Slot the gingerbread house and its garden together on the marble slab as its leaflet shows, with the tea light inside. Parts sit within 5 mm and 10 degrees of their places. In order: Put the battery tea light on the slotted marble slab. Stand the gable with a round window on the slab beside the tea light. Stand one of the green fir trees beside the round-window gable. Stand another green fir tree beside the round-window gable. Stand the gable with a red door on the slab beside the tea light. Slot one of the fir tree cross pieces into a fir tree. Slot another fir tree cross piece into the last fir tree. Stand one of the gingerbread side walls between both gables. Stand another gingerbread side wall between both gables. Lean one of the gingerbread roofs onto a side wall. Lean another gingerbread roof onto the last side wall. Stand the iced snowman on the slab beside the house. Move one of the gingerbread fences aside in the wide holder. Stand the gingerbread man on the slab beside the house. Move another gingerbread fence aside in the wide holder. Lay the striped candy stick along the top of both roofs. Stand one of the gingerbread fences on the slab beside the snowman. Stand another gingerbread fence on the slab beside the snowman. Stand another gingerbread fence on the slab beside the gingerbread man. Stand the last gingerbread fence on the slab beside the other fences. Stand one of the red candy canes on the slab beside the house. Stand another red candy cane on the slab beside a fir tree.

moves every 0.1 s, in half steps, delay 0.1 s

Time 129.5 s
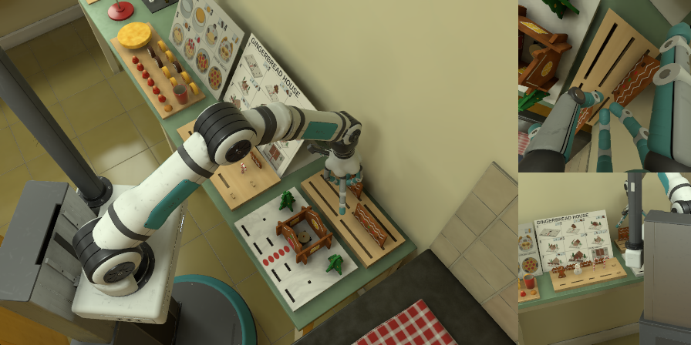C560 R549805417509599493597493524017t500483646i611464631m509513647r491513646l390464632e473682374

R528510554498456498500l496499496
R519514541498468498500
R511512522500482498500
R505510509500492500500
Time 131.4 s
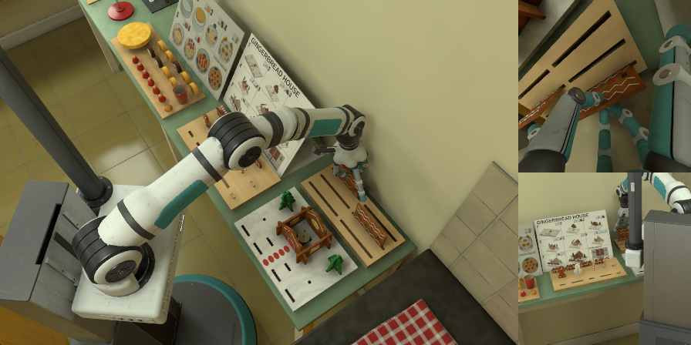C560 R555816429511599494584493554015t500484646i611464631m509512647r491512646l390464632e477700381

Rt500503501m498497501r502498501
Rt500502501m498497501r502498501
Rt500504501m497496500r503497501
Rt500505500i501500499m496494501r503496500
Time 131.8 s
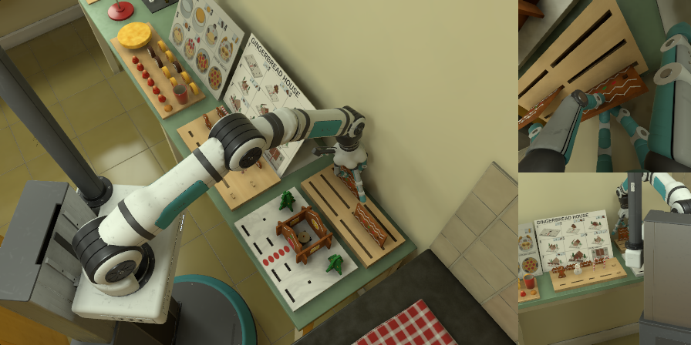C560 R555817429511599494584494554009t500487647i612463630m507509647r493510647l391465633e477700381

Rt500500499m499499499r504494501
Rt500504497m496496496r503496498
Rt500509495i499500501m494492493r506493494l498499498
Rt500514493i496501503m491489492r508491491l501500501
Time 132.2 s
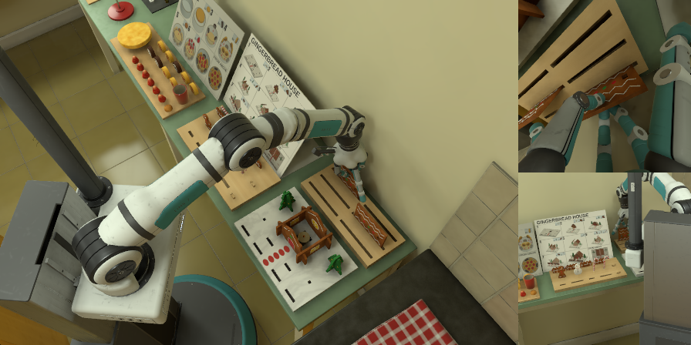C560 R555817429511599494584494554005t500488647i611464631m507508648r494508649l392465633e477700381

Rt500514492i493502506m491489492r508490491l504501503
R496488500i494502505m491488491l505502504
R496478500i494502505l505502504
R498460498i494502504l506502504
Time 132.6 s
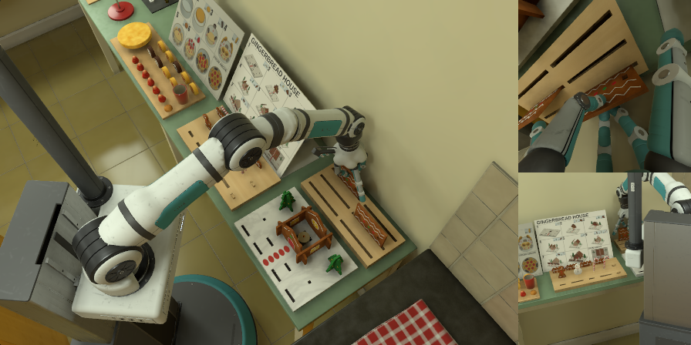C560 R555816429511599494584494554004t500490646i606465635m506508647r494508647l395466636e477700381

R497444496502502500500
R493428491501506504500i497501502l504501503
R486418486501512508500i495502503l505502503
R477420475504522517500i494502503l504501502
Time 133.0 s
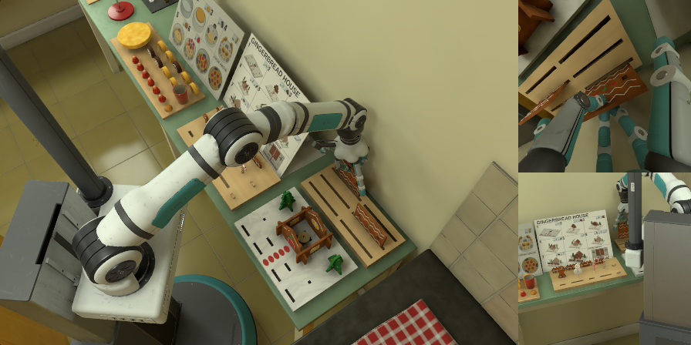C560 R555806428510599495585494553004t500490646i600467640m506508647r494508647l401468640e475693380

R468424466507532523500m491488491l501500500
R459430455508540529500i496502502r508490493l502501501
R454434452508544531500i495502502l503501502
R452448448508548533500
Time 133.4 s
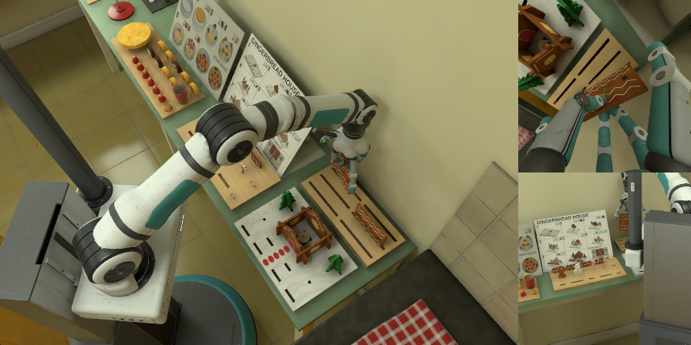C560 R548790422495600499594505533004t500490646i593470643m506508647r494508647l405469642e474682373

R452464448508550535500
R452486448508550535500
R450506449508548535500
R450518447508548535500
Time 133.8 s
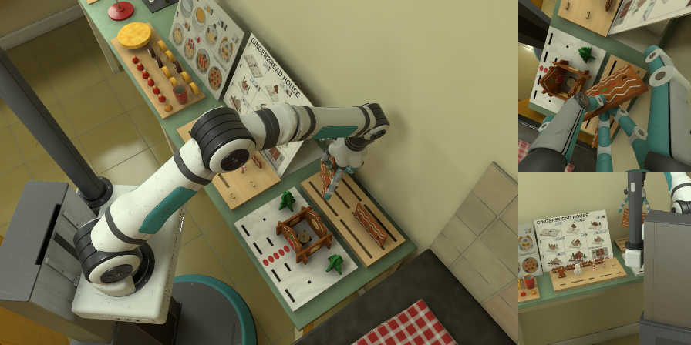C560 R538782412473596511596528500004t500490646i589471645m506508647r493508648l408470644e474675365

R452522448508550535500
R452524448506550535500
R450526447506550533500
R450526447506550533500m490487490r508491493l499500499
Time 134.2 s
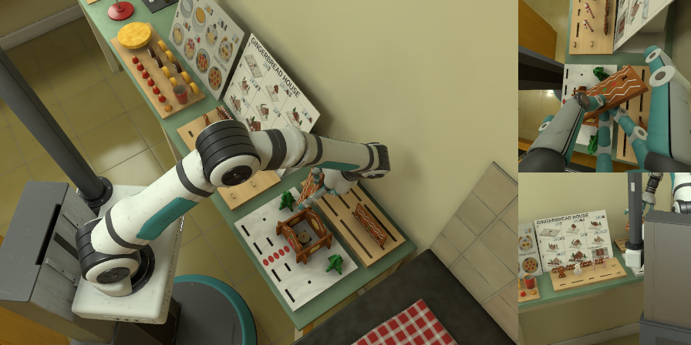C560 R528787402456585528580551469004t500490646i589471645m506508647r493508647l408470644e476673356

R450526447508548533500
R455536454506542531500
R462546461505536527500l502501501
R471550472504526519500
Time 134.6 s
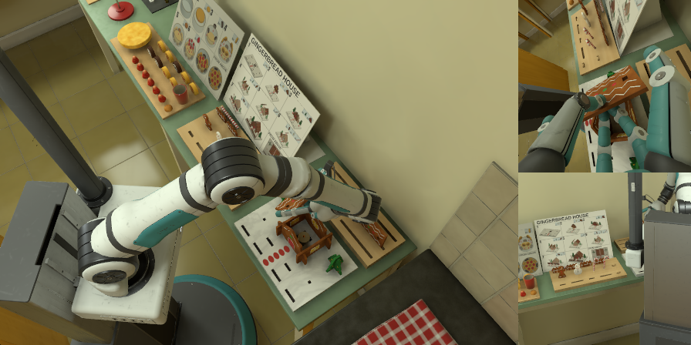C560 R518793392451572549551569448004t500490646i589471645m505508647r493508647l407470644e479674347

R482548482503516510500
R491536489
R499522492
R501510492500500500500t499513492r508492494l501500500
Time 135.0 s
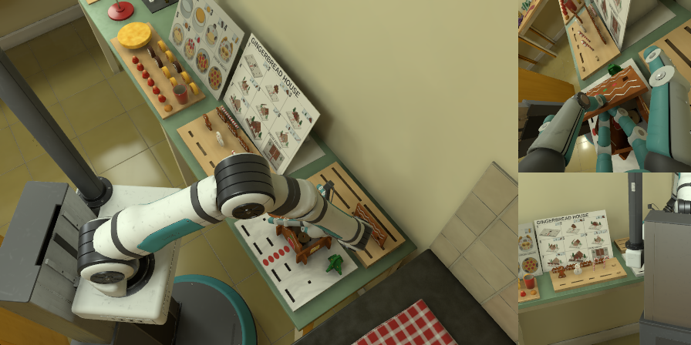C560 R514803388452567557536574443004t500490646i589471645m505508647r493508647l409471645e484679343

R501506492
R501504494
R500502496
hold
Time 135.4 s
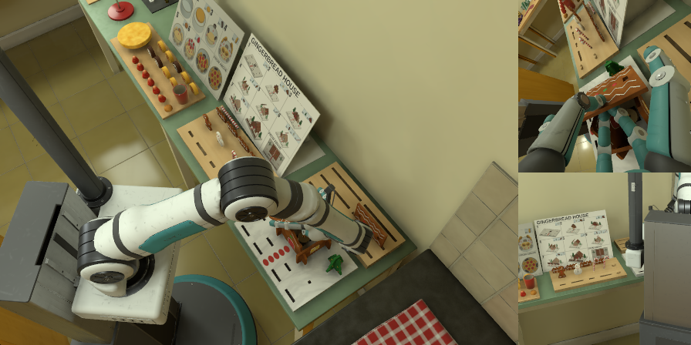C560 R515805387451567557536574443004t500490646i589471645m505508647r493508648l410471645e485682343

hold
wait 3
R497498496500500498500
R497500496t499513492m490486489r507493494l501500500
R497502496499502496500
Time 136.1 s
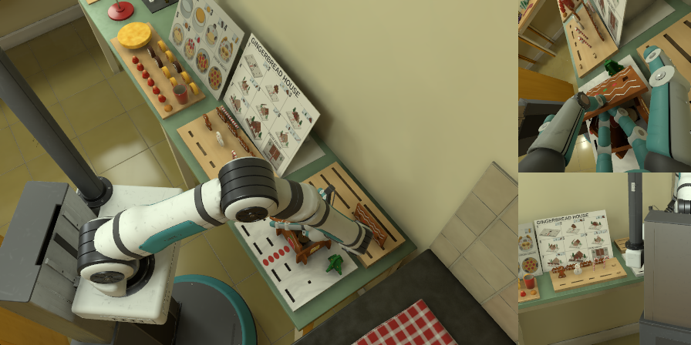C560 R515806387452567556537574443004t500490646i589471645m505508647r493508648l410471645e485681342

R496502498497502496500
R496500498499500496500
hold
hold
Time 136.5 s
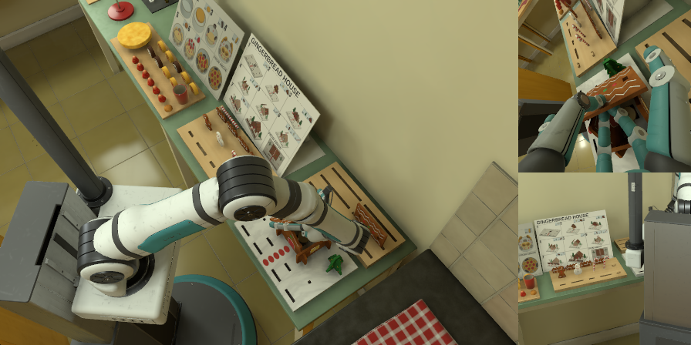C560 R514806386454569556538572442004t500490646i589471645m505508647r493508647l411471645e484680343

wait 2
R500500498t499513492r507494495
R500500496t499513492
R500502496t499513492m489486489
R501502494t499513492
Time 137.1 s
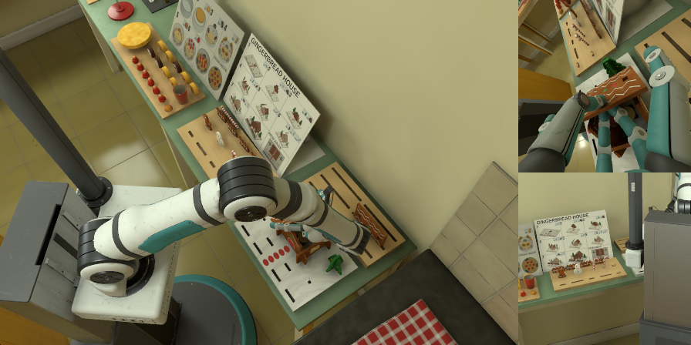C560 R515807386454569556538572442004t500490646i589471645m505508647r493508647l411471645e484681342

R503502494t499513492m491486490r509489492
R503502492
R501504492t499513492r509490492
R501504494t499513492m490486489
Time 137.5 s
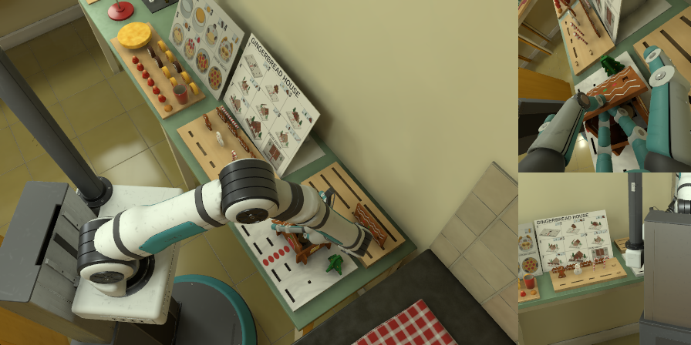C560 R516808385454569556538572442004t500490646i589471645m505508647r493508647l411471645e485682342

R501504494t499513492
R501502494t499513492
R500500496t499513492
Rt499513492
